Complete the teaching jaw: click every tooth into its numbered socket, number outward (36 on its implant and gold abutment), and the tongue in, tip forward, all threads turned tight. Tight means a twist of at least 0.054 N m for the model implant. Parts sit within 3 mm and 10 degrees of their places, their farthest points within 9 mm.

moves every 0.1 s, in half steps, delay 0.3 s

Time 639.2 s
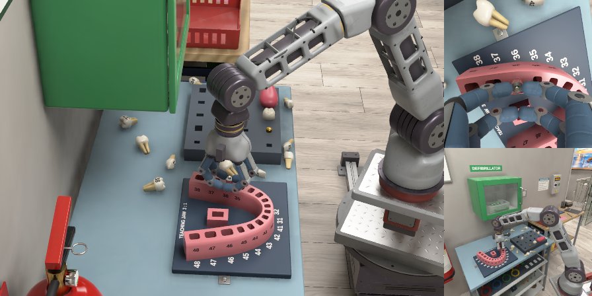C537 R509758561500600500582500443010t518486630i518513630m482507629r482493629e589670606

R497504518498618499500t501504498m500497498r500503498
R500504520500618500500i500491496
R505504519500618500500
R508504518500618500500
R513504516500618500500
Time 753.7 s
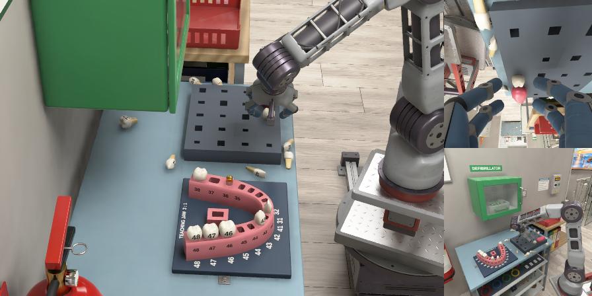C537 R537746628504580560400500506043t518470646i518530646m482530647r482470647e615658625

R500516511
hold
R500500500
hold
R500502500
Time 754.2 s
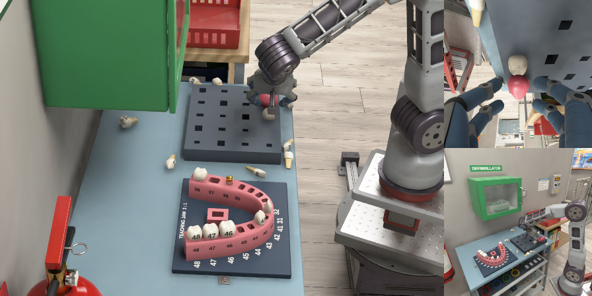C537 R538750640503579561400500505043t518470646i518530646m482530647r482470647e616658627

R499512502500498500500
R498522504500496500500
R498526504500496500500
R501526503t500501500i500499500m500498500r500502500
R500526500t500505500i500495500m500495500r500505500
R500524500t500508500i500492500m500491500r500509500
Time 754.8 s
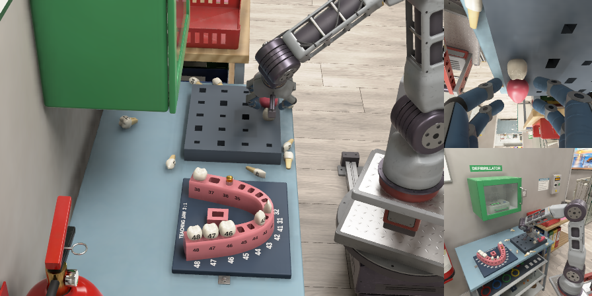C537 R538754640502579561400500503043t518470646i518530646m482530647r482470647e615658627

R500514500t500510500i500490500m500495500r500505500
Rt500504500i500496500m500495500r500505500
Rt500499500m500496500r500505500
Rt500502499i500495499m500495499r500505499
Rt500506498i500491497m500492497r500507497
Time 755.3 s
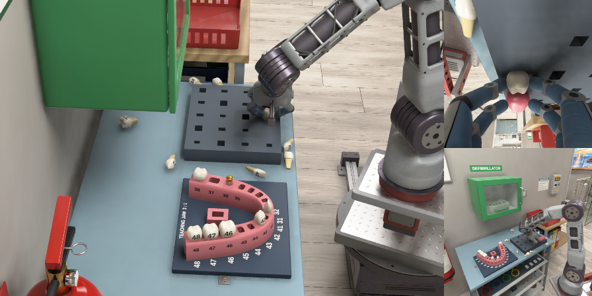C537 R538758640502579561400500502028t518479647i518523647m482522647r482477647e613659626

hold
R500496500t500507498m500495498r500505498
R500476500
R499458493500496500500
R486464462494482498500i500492498
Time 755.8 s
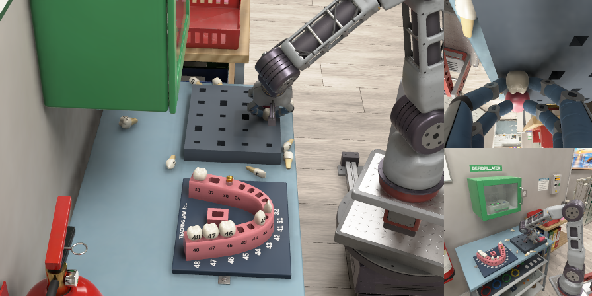C537 R538758640502579561400500502026t518479646i518521646m482514644r482486644e613658626

R470480427489464495500
R460488403486450496500
R457486391486444496500
R454486386490442498500
R453488385493442501500
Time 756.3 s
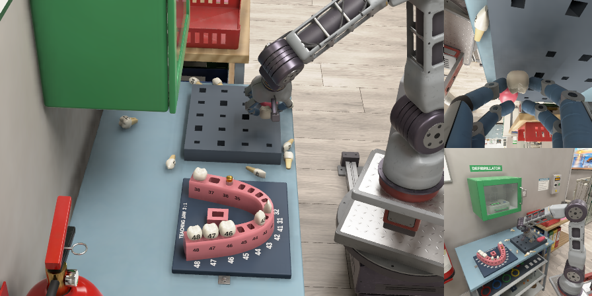C537 R532751627490583555402502479026t518479646i518522646m482513644r482487644e617658625

R455486384495440502500
R456486382498440506500
R457486380501440507500
R458486383504442510500
R460486388508446512500
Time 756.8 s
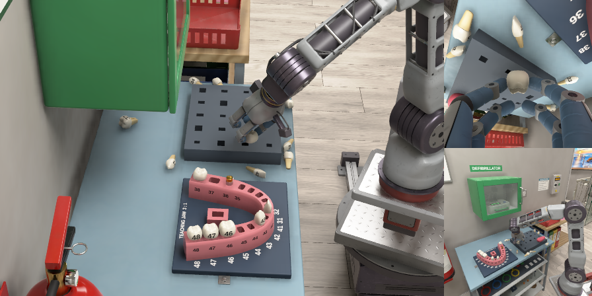C537 R519747595464585538427499431026t518479646i518522646m482513644r482487644e615659620

R465490401508452512500
R476504432505468509500
R488518467502482505500
R496516488
hold
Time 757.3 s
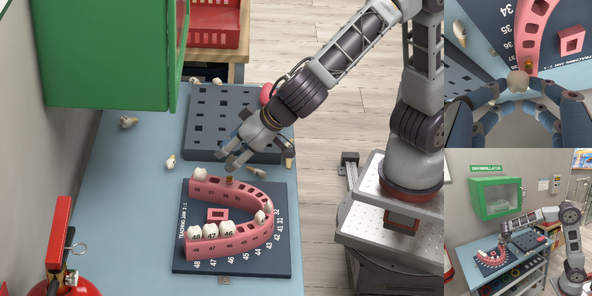C537 R510745568443580522464500407026t518479646i518522646m482513644r482487644e611661612

R500500500
hold
Rt500509497i500487496m500495499r500504499
R497504501500500496500t500520492i500472488m500481491r500519491
R495508502500500494500t500531484i500458475m500468479r500532480
R497516503t500534481i500454470m500469477r500531478
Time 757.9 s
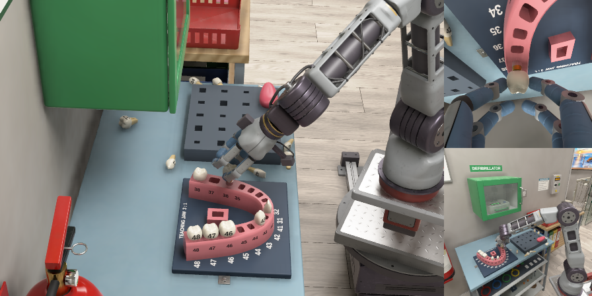C537 R509747566442579520467500406026t518479646i518521646m482512644r482488643e611661612

R499520502501500498500t500535481i500453470m500470479r500530479
R500524500
R500524500
R500520500t501533482
R500516500
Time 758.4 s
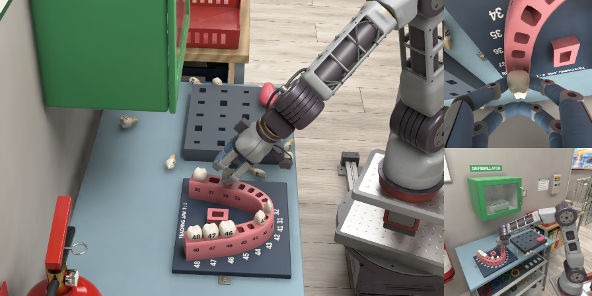C537 R508751566445581521467501406023t518482646i518521646m482505640r482495640e608662610

R500518500
R500524500
R500528500
R498528499
R498528499
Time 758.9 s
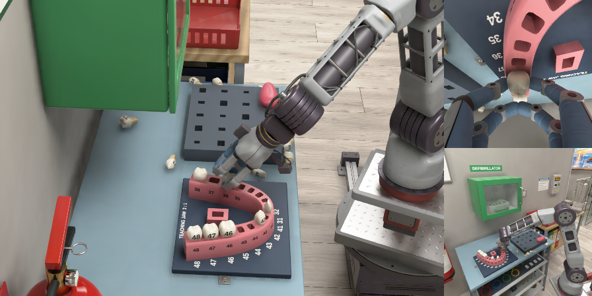C537 R508753567444581520467501406023t518481646i518521646m482505640r482495640e608662610

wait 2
R500516500t500519492i500473489m500484491r500516491
R500504500t501500500i500499500m500499500r500501500
R498500499t500499500i500500501m500501500r500499500
R500498500i500501500
R500498500t500500499m500500499r500500499
R500498500
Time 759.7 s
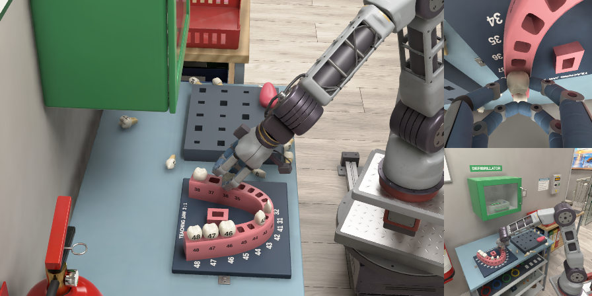C537 R508753566445581520467501406026t518479646i518521646m482506641r482494641e608662610

Rt500496500i500504500m500504501r500496501
Rt500493500i500507500m500514503r500486503
Rt500493501m500516505r500484505
R500488500t500497501i500503500m500514504r500486504
R500464500t500501501i500499501m500509503r500491503
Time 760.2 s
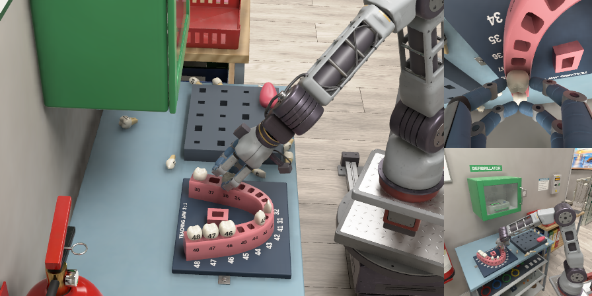C537 R508753566445581520467501406035t518475646i518526646m482511642r482489642e608662610

R485450511498498499500t500498500i500502500m500509501r500492501
R453456535494494500500t500495500i500504501m500509501r500491501
R424472557488490502500i500504500m500507500
R408494570488488502500i500503500
R402518574490490502500
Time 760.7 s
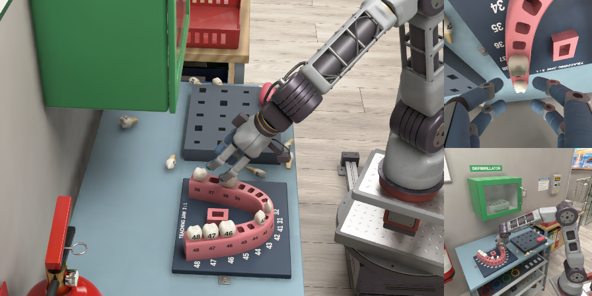C537 R504745569444581518469500405044t518470647i518530647m482529647r482471646e609661613

R403542572493494501500
R408554566
R416560561
R433556548
R459548531
